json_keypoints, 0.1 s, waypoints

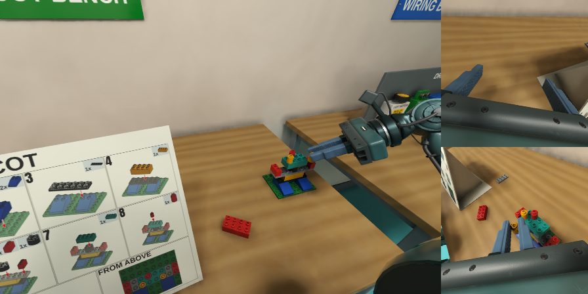R 386 -355 148, 42 73 -54, 87 -50 -1, 14. L 372 535 159, 74 -34 -57, -42 -91 -1, 110. Base. Camera 113 -27 414, 79 -25 -57, -30 -95 0
{"right": {"points": [336.2, -442.5, 213.0, 371.2, -346.3, 148.1, 400.9, -363.5, 147.7]}, "left": {"points": [282.8, 575.8, 228.2, 344.7, 475.7, 159.0, 399.6, 593.5, 159.9]}, "base": [0.0, 0.0, 0.000]}

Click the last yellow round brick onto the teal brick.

{"right": {"points": [333.9, -446.0, 209.0, 374.7, -353.1, 144.1, 393.1, -363.8, 143.8]}, "left": {"points": [283.0, 575.7, 227.7, 344.8, 475.7, 158.5, 399.7, 593.5, 159.2]}, "base": [0.1, -0.8, 0.000]}
